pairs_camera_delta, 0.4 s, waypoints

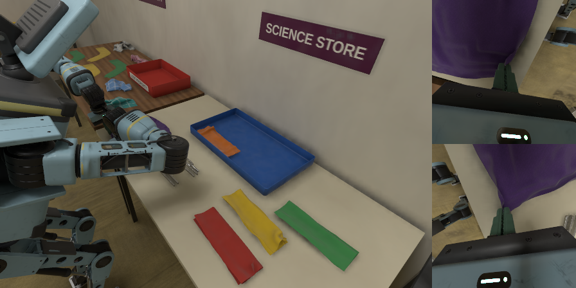R -357 56 1036, 5 71 70, 76 -48 44, 2. L -515 -61 1180, 10 75 65, -76 48 -44, 2. Base. Camera 714, 2 -79 -62

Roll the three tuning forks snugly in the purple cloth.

R: position x=+7 y=+10 z=-13 rotation rx=-0.5 ry=+0.0 rz=+1.4 grip=+1 | L: position x=+13 y=+8 z=-8 rotation rx=-0.7 ry=+0.7 rz=+1.4 grip=+1
